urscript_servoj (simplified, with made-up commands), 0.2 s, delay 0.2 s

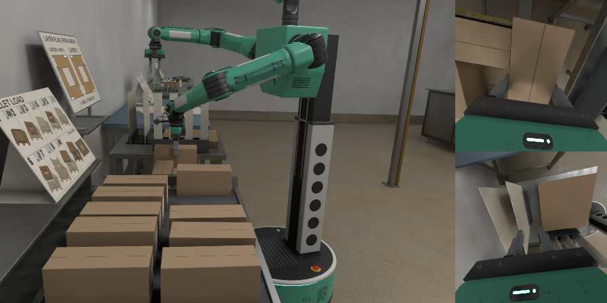R joints 120 70 -120 81 100 -90 -70, 583 -594 1159, 1 1 -100, -98 21 -1, 33. L joints 70 -2 -105 69 75 -70 -115, 546 -123 812, 0 -1 -100, -21 -98 1, 80. Torso joints 735. Base. Camera 853 1556 1267, -31 -92 -26, -95 31 4
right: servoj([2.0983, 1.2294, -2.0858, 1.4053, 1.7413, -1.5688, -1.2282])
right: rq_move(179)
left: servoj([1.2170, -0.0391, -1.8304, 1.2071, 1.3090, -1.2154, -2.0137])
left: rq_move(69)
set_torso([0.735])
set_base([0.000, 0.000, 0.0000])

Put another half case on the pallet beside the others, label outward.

left: servoj([1.1886, -0.0278, -1.8496, 1.2123, 1.2752, -1.1892, -2.0096])
left: rq_move(101)
set_base([0.000, 0.000, 0.0001])
